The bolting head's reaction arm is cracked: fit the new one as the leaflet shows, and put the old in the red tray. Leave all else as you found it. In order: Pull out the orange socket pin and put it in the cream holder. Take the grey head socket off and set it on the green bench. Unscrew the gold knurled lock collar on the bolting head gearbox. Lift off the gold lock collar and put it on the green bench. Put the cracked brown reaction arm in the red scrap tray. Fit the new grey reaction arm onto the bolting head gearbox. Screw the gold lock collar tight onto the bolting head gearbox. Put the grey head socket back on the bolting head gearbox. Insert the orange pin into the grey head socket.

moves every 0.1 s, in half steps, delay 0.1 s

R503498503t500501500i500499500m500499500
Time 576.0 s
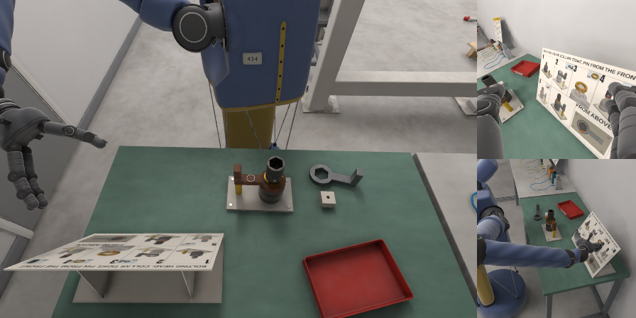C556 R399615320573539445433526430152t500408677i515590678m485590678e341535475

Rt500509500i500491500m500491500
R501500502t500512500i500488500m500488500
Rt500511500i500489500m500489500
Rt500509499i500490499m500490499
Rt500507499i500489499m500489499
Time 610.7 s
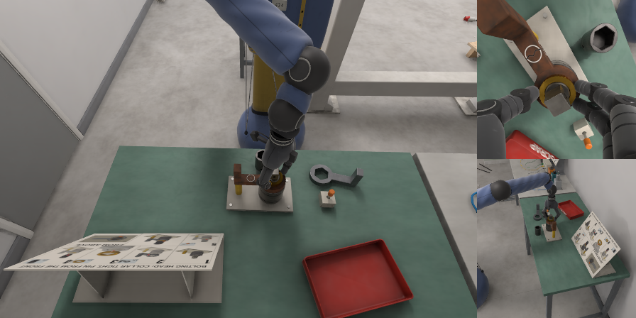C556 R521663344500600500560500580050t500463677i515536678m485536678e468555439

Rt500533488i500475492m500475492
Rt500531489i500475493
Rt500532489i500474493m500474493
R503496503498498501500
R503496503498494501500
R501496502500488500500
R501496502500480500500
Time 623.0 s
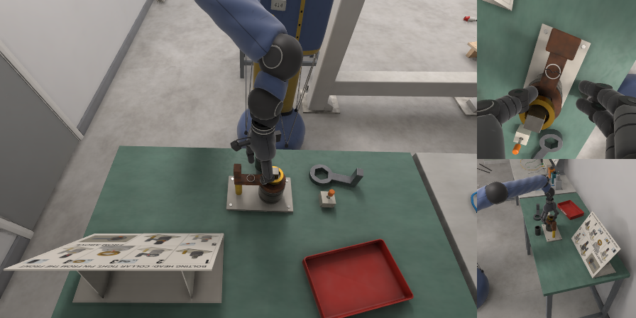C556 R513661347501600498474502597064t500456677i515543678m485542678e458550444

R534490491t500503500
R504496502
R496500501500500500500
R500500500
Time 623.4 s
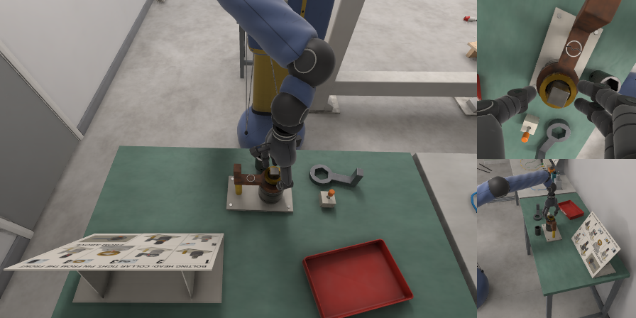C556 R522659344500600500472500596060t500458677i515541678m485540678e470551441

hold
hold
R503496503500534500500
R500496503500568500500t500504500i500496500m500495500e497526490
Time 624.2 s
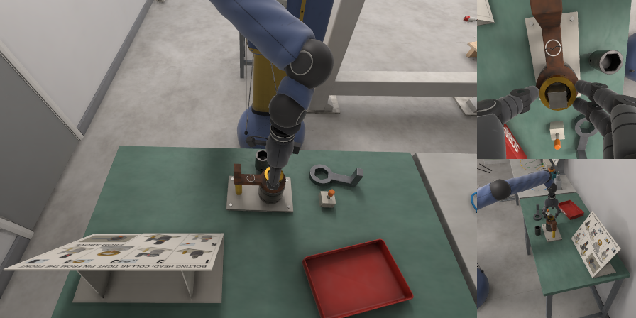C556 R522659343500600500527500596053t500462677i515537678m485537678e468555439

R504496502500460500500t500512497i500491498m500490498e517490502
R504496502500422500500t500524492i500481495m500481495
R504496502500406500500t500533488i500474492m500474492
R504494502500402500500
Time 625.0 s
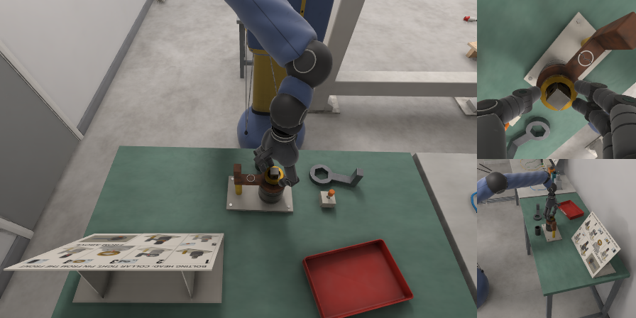C556 R522660344500600500434500575048t500465676i515536678m485535678e475544443

R503492503500404500500
R503492503500404500500
R503494503500406500500
R503494503500408500500
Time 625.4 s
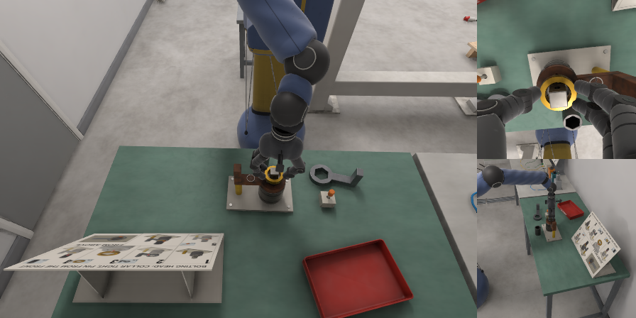C556 R522659344500600501401500511048t500465676i515536678m485535678e480537446

R501496504500408500500e515494503
R501494504498410501500e503504497
R500494503500440500500
R501496502500478500500
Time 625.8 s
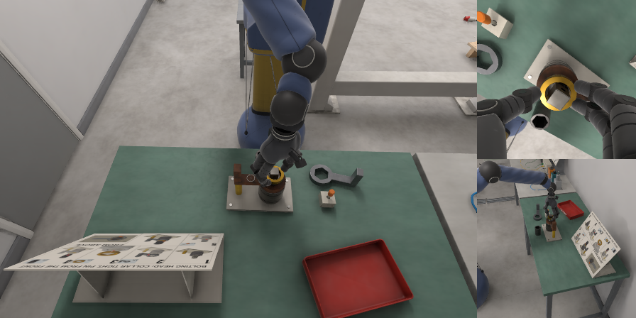C556 R522659344500600500418500443048t500465676i515536678m485535678e483534448

hold
hold
R504482502500524500500e482526487
R504466502500548500500e468536482
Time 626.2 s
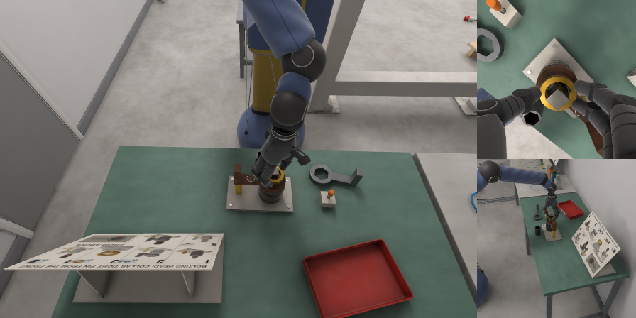C556 R522659344500600500424500436048t500465676i515536678m485535678e484533448

R501456502500558500500
R504454505500562500500
R519452518500556500500
R533460535500550500500
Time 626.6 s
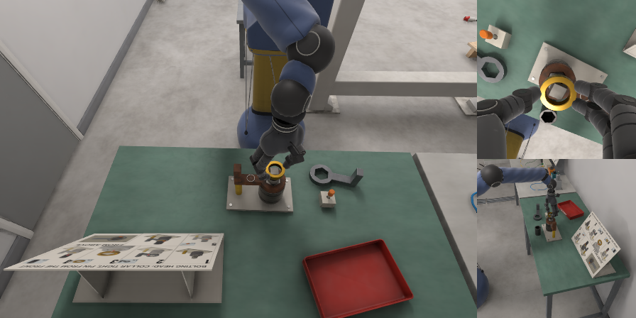C556 R522651344500600500404500471048t500465676i515536678m485535678e478536447

R544494549500560500500
R551532557500574500500
R548554554500578500500
R543556547502580499500
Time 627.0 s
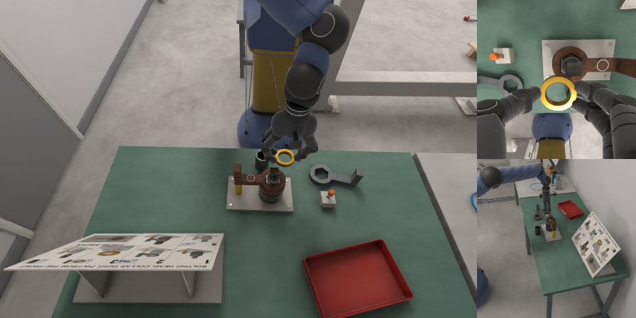C556 R531650354500600499402500518048t500465676i515536678m485535678e472538447

R542556546502582499500
R539560543502582499500
R538564541500582500500
R537572540500584500500e490568472
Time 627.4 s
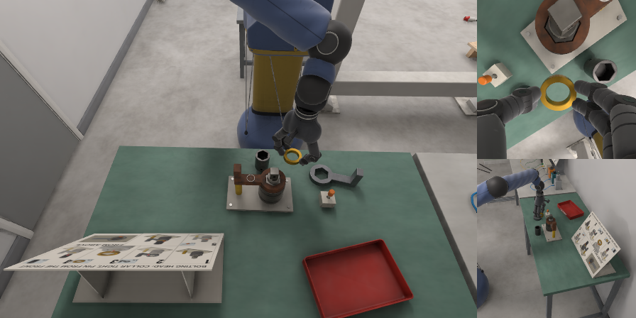C556 R540663364500600500431500572048t500465676i515536678m485535678e466550442

R533578538502582499500e493572472
R528578531502570499500e496570475
R520572522500554500500
R513550513500532500500
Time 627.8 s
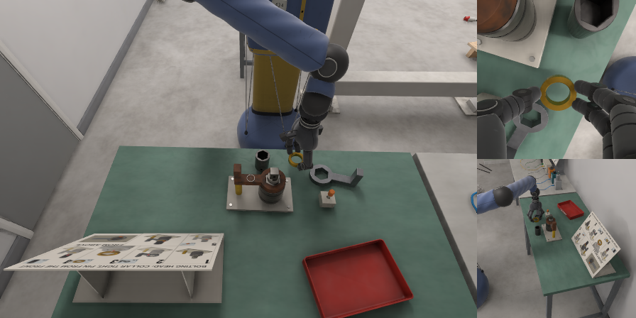C556 R546681371500600501484499599048t500465676i515536678m485535678e464564436

R506532508500514500500
R504518505
R503514503499502498500t500524492i500480495m500480495
R501506502t500508498i500493499m500493499
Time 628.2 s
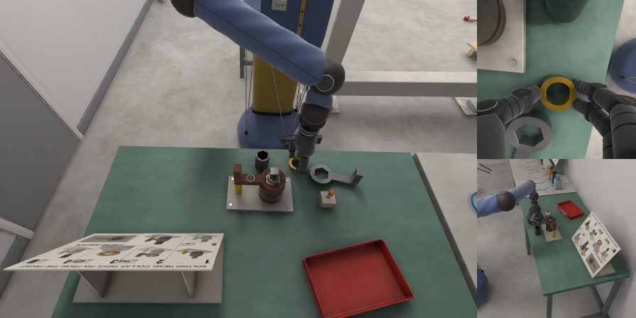C556 R548690373500600501500499600048t500465676i515536678m485535678e464571434

Rt500499500i500501500m500501500
Rt500498500i500502500m500502500
Rt500498500i500503500m500503500
Rt500497500i500504500m500504500
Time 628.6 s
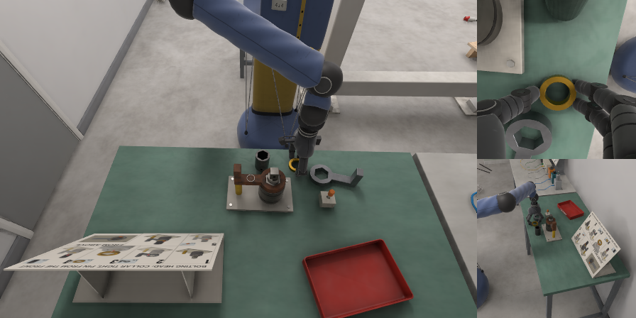C556 R548691373501600500501500600052t500462676i515537678m485537678e463572434

Rt500493500i500506500m500506500
Ri500504500m500504500
Rt500496500
Rm500501500
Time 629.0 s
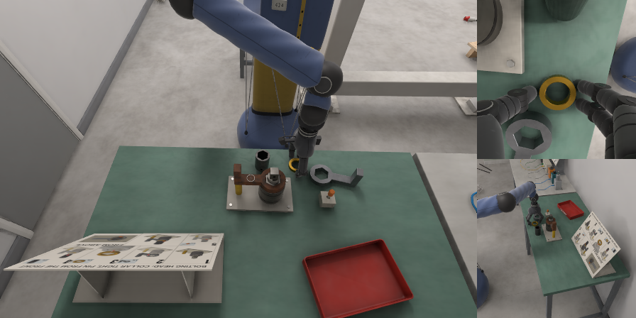C556 R548691373501600500501500600063t500457676i515542678m485542678e463572434

hold
hold
R501476502
R501450502500504500500t500504500i500496500m500496500e503464510
R493420498495518494500i500497500m500497500e478452520
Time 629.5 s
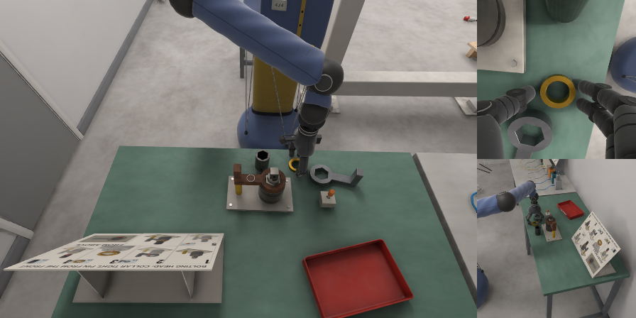C556 R548688373501600500501500600064t500456676i515543678m485543678e463571434

R482400494493536488500t500514497i500489498m500489498e441464529
R462392487492552478500t500503500i500497500m500497500e406482537
R447394479493564472500t500513497i500489498m500489498
R432404470495574465500t500495502i500503501m500503501
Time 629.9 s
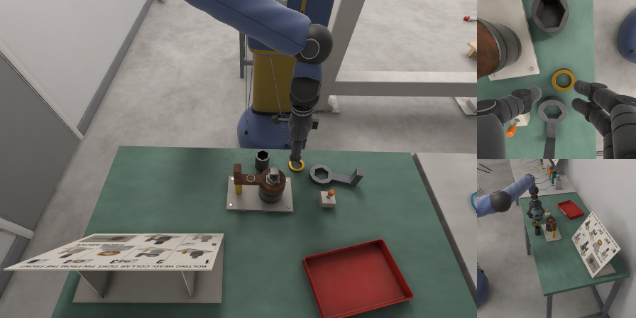C556 R542667370511599493532503595049t500465675i515536677m485536677e451562441

R424414466499578460500
R414426464503578456500e367548558
R409436460506578454500e375554562
R404444457510574451500e384566563
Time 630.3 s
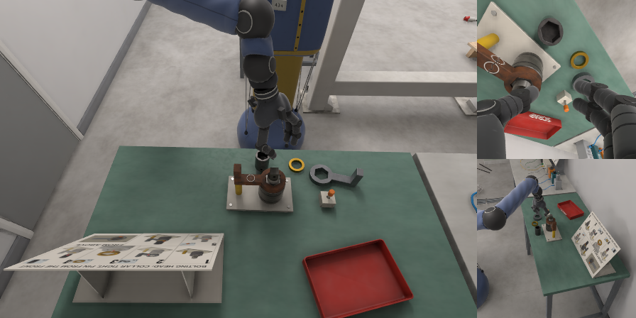C556 R525648362532592480579485560054t500461677i515537678m485538678e422567453

R400454455512570452500e397574560
R397464452514562453500e411568559
R400478452515552457500e429566549
R419500463512536467500e449558536
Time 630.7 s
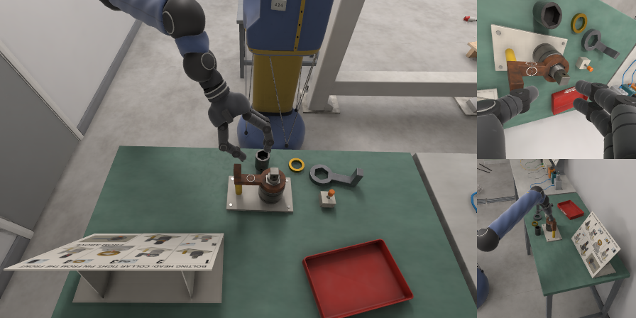C556 R502639351550581468587452513055t500461677i515538678m485538678e400580467

R446518474508522478500e464546526
R474524487501512489500
R493522498499504496500
R501510502
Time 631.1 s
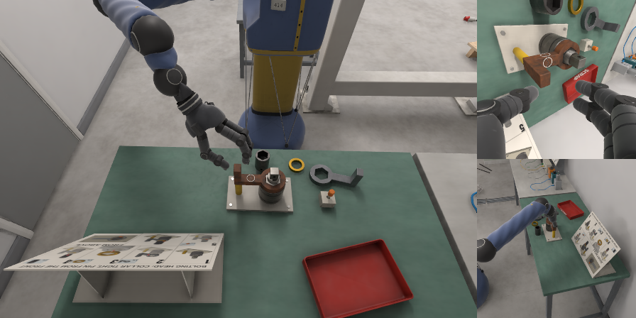C556 R492643345556575464579439497055t500461677i515538678m485538678e392589472

hold
hold
R503498503
hold
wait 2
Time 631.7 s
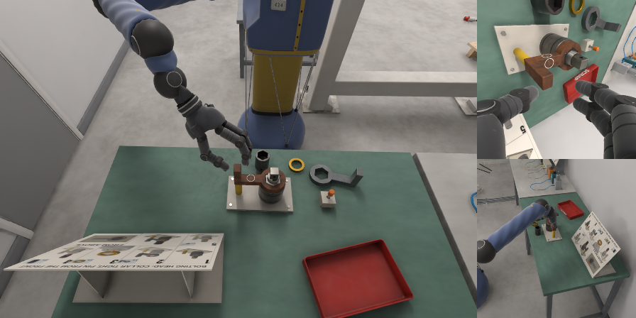C556 R492644345556574464579439497055t500461677i515538678m485538678e391591473

R504498502
hold
R504496502
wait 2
R505512503
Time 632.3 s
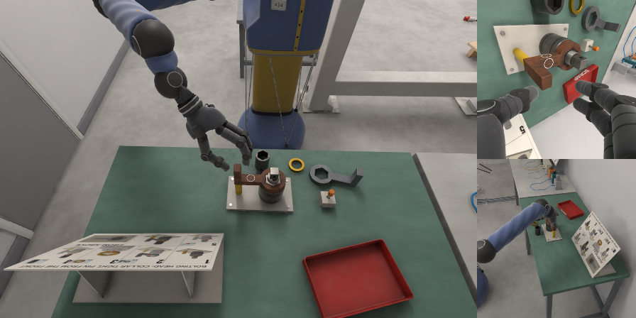C556 R492644345556574464579439497055t500461677i515538678m485538678e391591473

R507528505500502500500
R504542505
R503546503
R503544503
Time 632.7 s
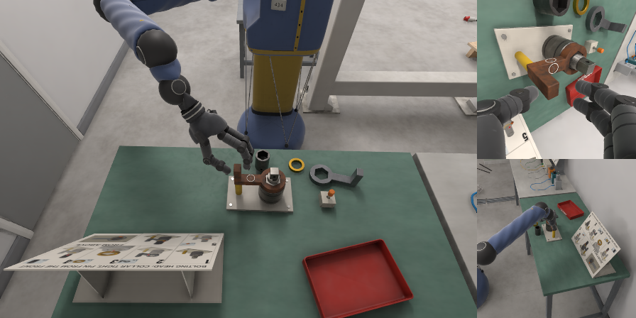C556 R492651346556574463579439497055t500461677i515538678m485538678e391594473

R503532503t500505500i500496500m500496500
R503522503i500495500m500495500
R501514502t500505500i500495500m500495500
R501506502t500506500i500495500m500495500
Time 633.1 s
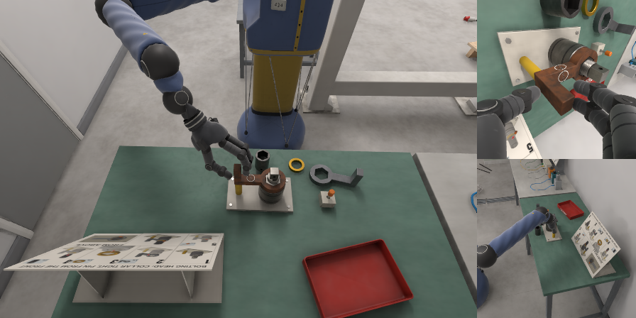C556 R493659346556574463579439497048t500465677i515534678m485535678e390599473

Rt500506500i500495500m500495500
Rt500506500i500495500m500495500
Rt500506500i500495500m500495500
Rt500506500i500495500m500499500
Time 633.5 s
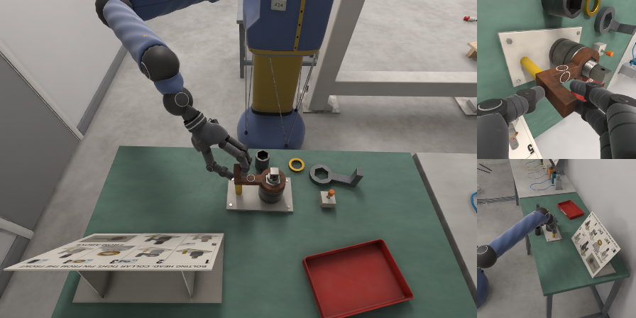C556 R492659346556574463579439497036t500471677i515529678m485530678e390599473

Rt500506500i500495500
Rt500500499i500495500m500501500
Rt500499499i500495500
Ri500495500
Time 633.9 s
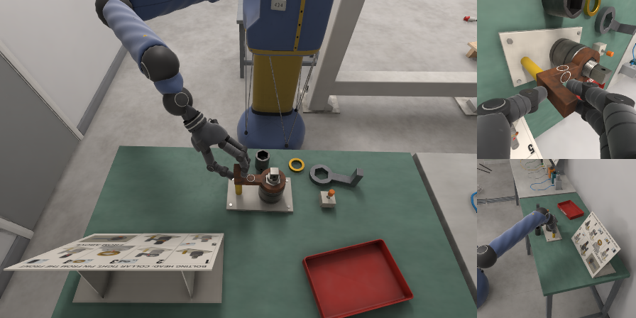C556 R492660346556574463579439497031t500474677i515523678m485530678e390599473

Ri500495500
Ri500499500m500499500
Rt500512496i500492497m500490497
Rt500524491i500484493m500481494
Rt500531486i500477489m500475491
Rt500528488i500477490
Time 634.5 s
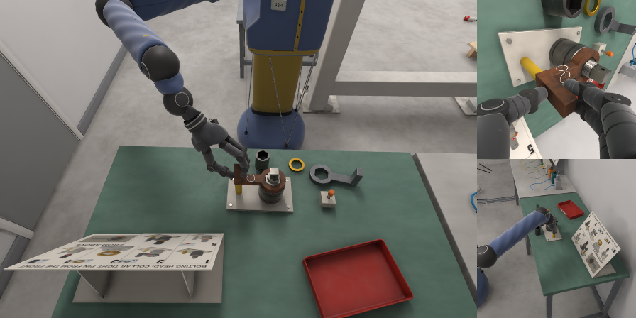C556 R492660346556574463579439497025t500476675i515520678m485528678e390599473

Rt500528488i500476490m500475492
hold
hold
hold
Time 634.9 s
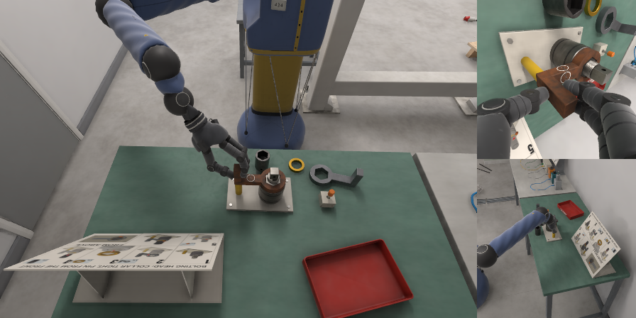C556 R492660346555575463580440497023t500477675i515519677m485527678e390599473

R501494504
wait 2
R501492502501500494500
R501490502500500490500
R500490503498500488500e489514512
R501486504498500488500e489512512
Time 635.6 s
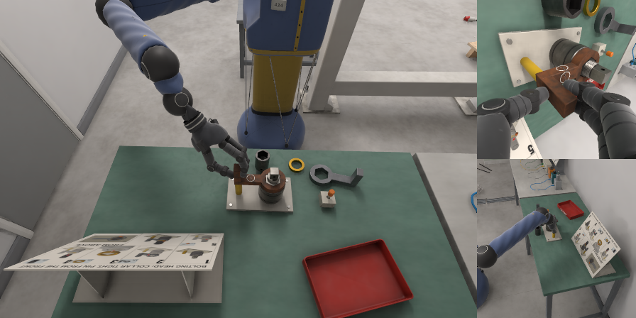C556 R492660346557574464579438496023t500477675i515519678m485527678e390600473

R503480503e495506507
R503472503499500493500
R503468503
R504466502
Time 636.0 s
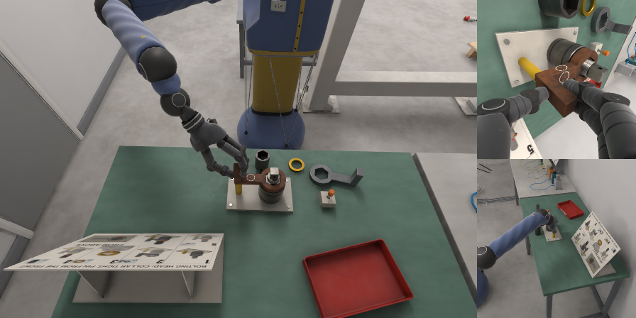C556 R492658346559572464577436497024t500477675i515519678m485527679e389599474

R503470503
R500464503
R500452503
R503442503499500493500
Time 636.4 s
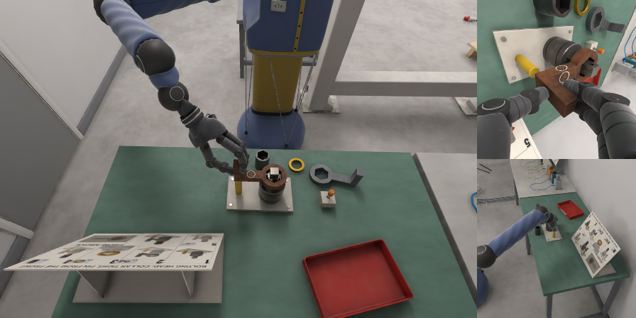C556 R492653346559572463577436497024t500477675i515519678m485527679e389597474

R504434502
R506430498
R525438480e522482477
R548452461e543484455
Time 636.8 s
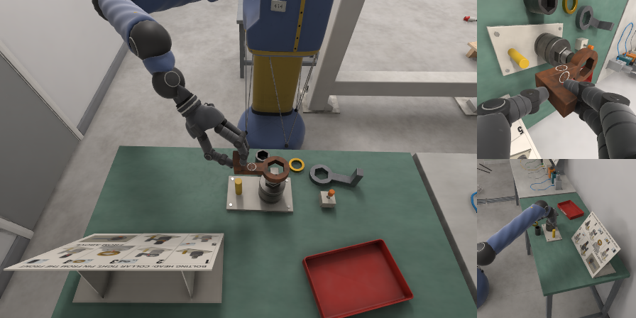C556 R493641345559572463576435497023t500477675i515519678m485527679e390592474

R564472446499502496500e554490446
R569490442e560504441
R570498441e562510443
R570502441498504494500e564508446
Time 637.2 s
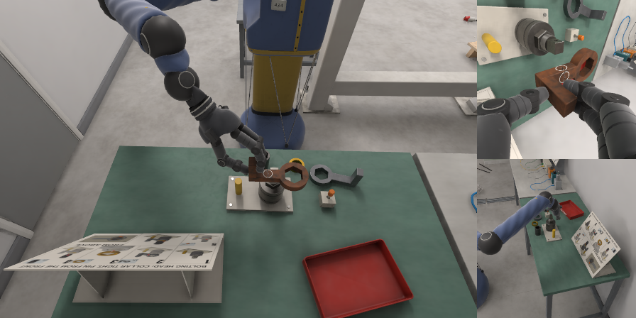C556 R505636334559572464576436496024t500477675i515519678m485527679e403588462

R568506440
R568506440t500527488i500476488m500476489
R569510442496504495500
R569514442
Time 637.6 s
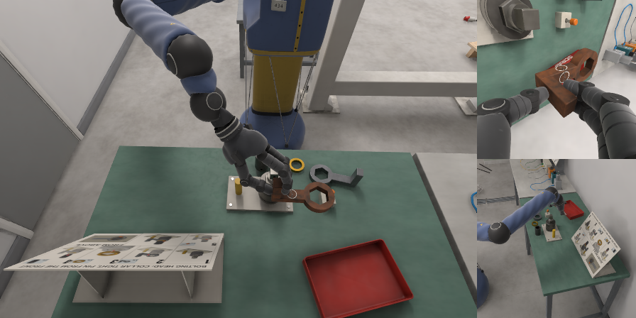C556 R520639320559572463576435495023t500477675i515519678m485527679e419587450

R568514440
R566516442499504496500
R567520443e590518456
R567522443497504497500e597516458
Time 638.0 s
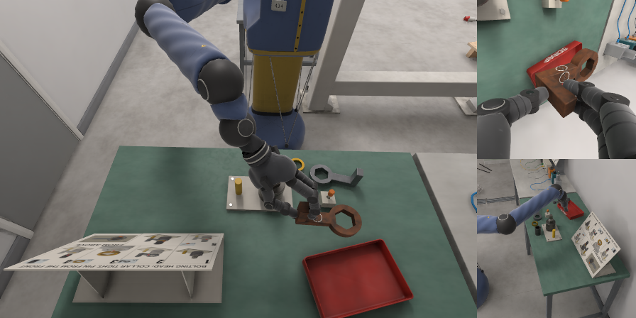C556 R535644306558572462576435494023t500477675i515519678m485526678e437589439

R566522445
R564524446496504495500
R561528446
R561532446496504495500
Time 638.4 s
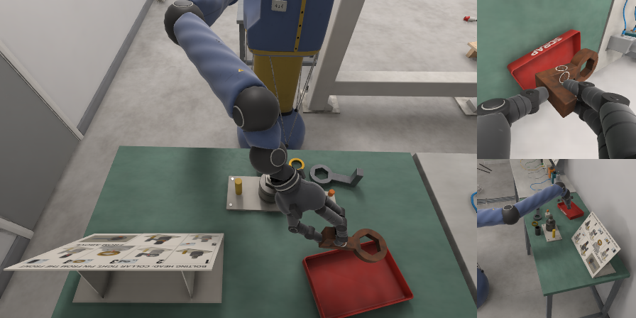C556 R550651293557572461576436492023t500477675i515519678m485526678e460591431

R556536452
R548540461
R531534475
R516528487
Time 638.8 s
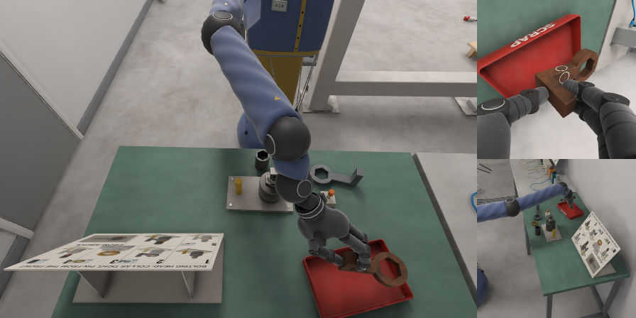C556 R562661282557572460576436492023t500477675i515519678m485526678e486597426

R503522497
R500516503
R499504506499502496500
hold
